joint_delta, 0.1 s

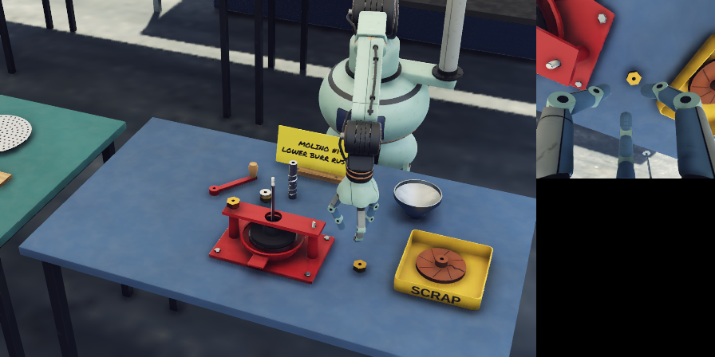R joints -12 55 63 -2 58 -75, 623 137 905, -1 -1 -100, 3 100 -1, 44, tips 0 -30 146, 26 15 147, -25 15 146. Torso joints 308. Base. Camera 2041 475 2047, -77 -30 -57, -36 93 0

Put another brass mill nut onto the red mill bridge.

R485533491498471437501i500500500m500500500 B500500500
